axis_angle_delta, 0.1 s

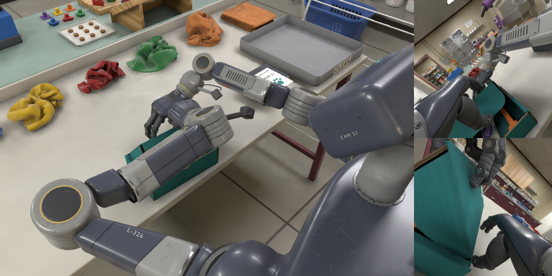R 617 -38 837, -1 33 -94, 9 94 33, 62, tips 15 8 124, 24 85 125, 7 85 125, -10 40 66, -22 39 59. L 496 -39 940, 31 -10 -95, -89 31 -33, 50, tips 15 -15 124, 23 -82 125, 6 -79 125, -10 -40 64, -22 -39 58. Base. Camera -29 382 1555, 53 -49 -69, -68 -74 0

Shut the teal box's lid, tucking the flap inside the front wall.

right position: 0.1 0.0 0.0; rotation: 0.50 0.55 -0.66 0.1; gripper: 6.2; thumb: 0.0 0.0 0.0; index: 0.0 0.0 0.0; middle: 0.0 0.0 0.0; ring: 0.0 0.0 0.0; little: 0.1 0.0 0.0
left position: 0.6 0.1 -1.2; rotation: -0.39 -0.92 0.00 6.4; gripper: 3.1; thumb: 0.0 -0.5 -0.1; index: 0.0 0.4 0.0; middle: 0.0 0.3 0.0; ring: 0.0 0.0 -0.1; little: 0.0 0.0 0.0
base: 0.0 0.0 0.0
